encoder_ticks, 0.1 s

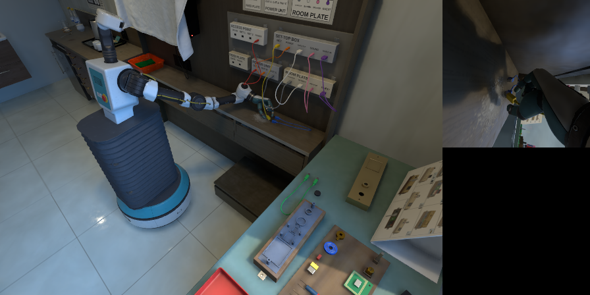R joints 58 23 30 -54 -63 27, 581 -632 771, -46 -67 -58, 77 -63 12, 19, tips 15 23 125, 15 71 126, 6 44 75, -10 40 66, -22 39 59. Torso joints 203. Base. Camera -471 -1239 1643, 52 51 -68, 65 -76 -7
2713,2304,2394,1436,1330,2359,19,15,23,125,15,71,126,6,44,75,-10,40,66,-22,39,59,203,0,0,2048

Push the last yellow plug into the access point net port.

2713,2304,2394,1436,1330,2358,13,15,30,125,15,65,126,6,44,75,-10,40,66,-22,39,59,203,0,0,2048
